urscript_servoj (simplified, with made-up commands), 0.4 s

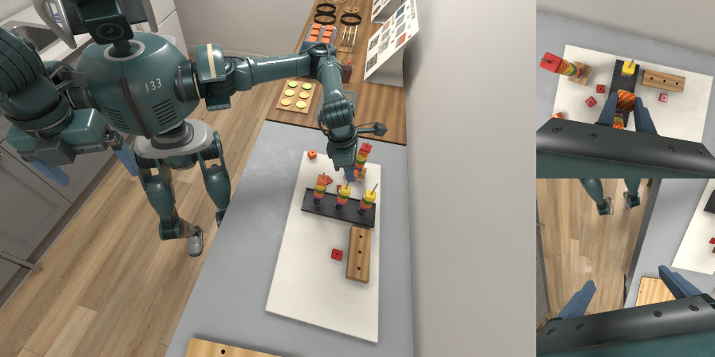R joints 139 8 -108 72 -41 98 -120, 417 -3 1292, 0 0 -100, 0 100 0, 110. L joints 88 97 -78 113 -108 94 76, 356 550 1074, 17 34 -93, 89 -45 0, 28. Torso joints 439. Base. Camera 742 250 1659, -57 9 -81, 18 98 -1
right: servoj([2.4334, 0.1314, -1.8849, 1.2554, -0.7146, 1.7040, -2.0997])
right: rq_move(0)
left: servoj([1.5311, 1.6996, -1.3604, 1.9639, -1.8827, 1.6436, 1.3325])
left: rq_move(191)
set_torso([0.439])
set_base([0.000, 0.000, 0.0000])

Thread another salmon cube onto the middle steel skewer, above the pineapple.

left: servoj([1.4477, 1.7131, -1.4397, 1.9791, -1.9334, 1.4980, 1.3868])
left: rq_move(199)
set_base([0.000, 0.000, 0.0003])
